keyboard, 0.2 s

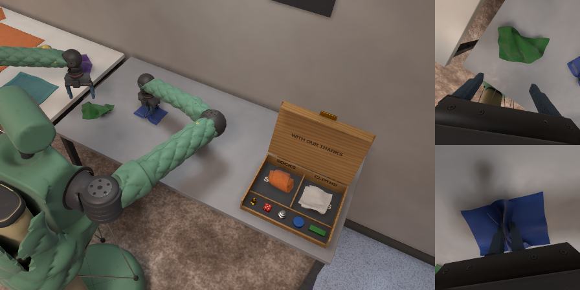R -307 1444 1395, 0 100 0, 85 0 -53, 13. L -627 1296 1344, 1 99 -14, 100 0 4, 98. Base. Camera 2258, 3 78 63, 100 -4 0

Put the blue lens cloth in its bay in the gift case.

R> w1 x7
